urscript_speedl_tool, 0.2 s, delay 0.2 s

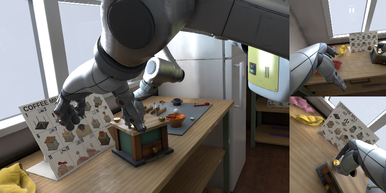R -66 317 911, 0 100 1, -92 0 40, 9, tips 16 32 134, 18 67 135, 7 48 68, -11 47 60. L -75 131 425, 8 86 51, 94 10 -32, 104, tips 9 10 133, 25 -112 135, 6 -113 135, -11 -113 131. Base. Camera 473, -2 23 97, 100 8 0

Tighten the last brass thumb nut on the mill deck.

speedl(in_tool([0.000, 0.000, 0.000, 0.00, 0.00, 0.00]), a=5) # right
rq_move(228) # right
set_thumb([0.000, 0.000, 0.000]) # right
set_index([0.000, 0.005, 0.000]) # right
set_middle([0.000, 0.000, 0.000]) # right
set_ring([0.000, 0.000, 0.000]) # right
speedl(in_tool([0.000, 0.000, 0.000, 0.00, 0.00, 0.00]), a=5) # left
rq_move(0) # left
set_thumb([0.000, 0.000, 0.000]) # left
set_index([0.000, 0.000, 0.000]) # left
set_middle([0.000, 0.000, 0.000]) # left
set_ring([0.000, 0.000, 0.000]) # left
set_base([0.000, 0.000, 0.00])
